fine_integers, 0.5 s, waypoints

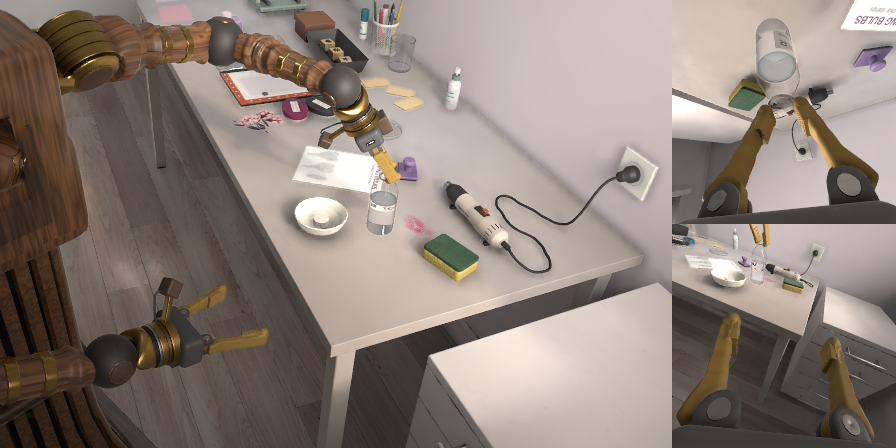R 439 219 100, 14 97 -17, 99 -14 0, 100. L 386 657 149, 34 41 -85, -76 64 0, 24. Camera 989 -260 865, -49 62 -62, 74 67 8
43913,21855,9992,-14474,-12620,-12175,10000,38572,65681,14938,-11016,23680,3187,2444

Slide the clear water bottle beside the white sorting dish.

43991,21914,9956,-14476,-12621,-12158,10000,38545,65688,14956,-11029,23729,3117,2082
